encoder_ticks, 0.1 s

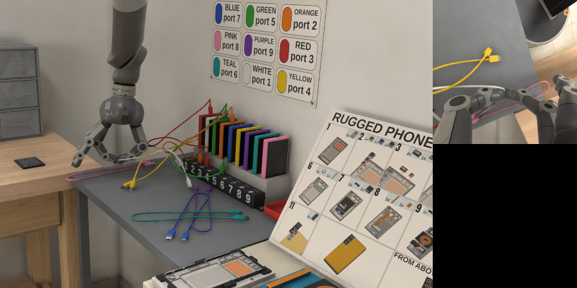R joints 24 71 44 90 140 -59 103, 608 74 50, -12 2 -99, -70 70 10, 0, tips 0 -11 159, 30 103 172, 0 8 161, -30 103 173. Torso joints 915. Base. Camera -263 -810 473, 80 53 -29, 56 -83 4
2322,2854,2545,3075,3643,1372,3219,0,0,-11,159,30,103,172,0,8,161,-30,103,173,915,0,0,2048

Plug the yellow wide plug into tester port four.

2331,2853,2560,3090,3634,1357,3210,0,0,-8,156,30,103,172,0,1,158,-30,103,173,915,0,0,2048
